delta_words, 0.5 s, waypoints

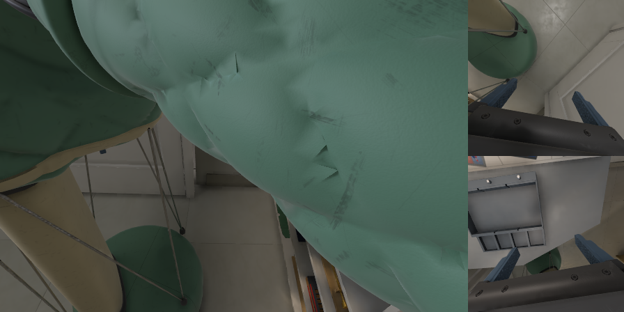R 389 366 387, 0 100 0, 16 0 -99, 110. L -483 651 794, 0 100 0, -49 0 87, 110. Base. Camera 1306, 5 65 75, 100 -7 0

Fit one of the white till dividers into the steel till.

R left 1 tipaway 0 L right 0 B551625644
